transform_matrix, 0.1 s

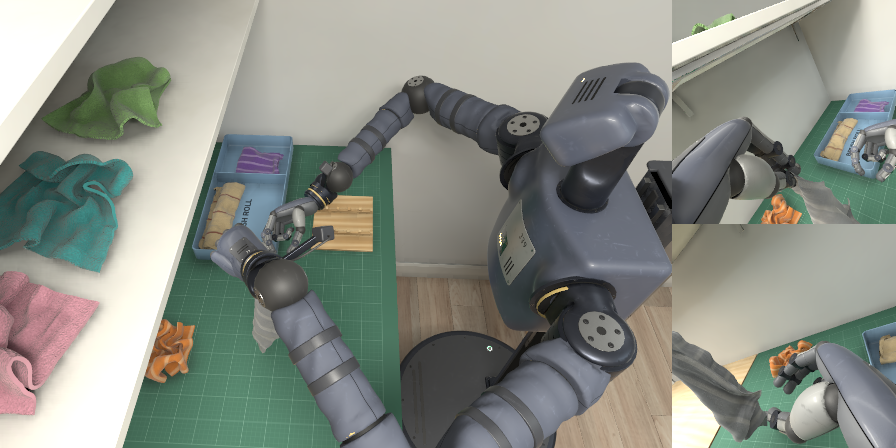R 578 -78 972, 7 94 -34, 100 -8 0, 23, tips 15 27 124, 23 66 125, 6 66 126, -10 40 66, -22 39 59. L 606 59 1141, 12 -37 -92, -72 61 -34, 0, tips 14 -41 126, 25 -48 125, 6 -50 127, -10 -43 56, -22 -42 51. Base. Camera 427 546 1840, 3 -63 -78, -100 -5 0
right matrix: 0.029 0.997 0.070 0.578 0.339 -0.075 0.938 -0.078 0.940 -0.003 -0.341 0.972; gripper: 0.023; thumb: 0.015 0.027 0.124; index: 0.023 0.066 0.125; middle: 0.006 0.066 0.126; ring: -0.010 0.040 0.066; little: -0.022 0.039 0.059
left matrix: -0.686 -0.717 0.123 0.606 -0.701 0.607 -0.374 0.059 0.194 -0.342 -0.919 1.141; gripper: 0.000; thumb: 0.014 -0.041 0.126; index: 0.025 -0.048 0.125; middle: 0.006 -0.050 0.127; ring: -0.010 -0.043 0.056; little: -0.022 -0.042 0.051
base: 0.000 0.000 0.000

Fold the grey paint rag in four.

right matrix: -0.001 1.000 -0.012 0.586 0.340 0.012 0.940 -0.075 0.940 -0.003 -0.340 0.974; little: -0.021 0.039 0.059
left matrix: -0.744 -0.662 0.090 0.605 -0.639 0.667 -0.383 0.059 0.194 -0.342 -0.919 1.140; thumb: 0.016 -0.059 0.119; index: 0.022 -0.041 0.122; middle: 0.005 -0.040 0.121; little: -0.021 -0.041 0.052
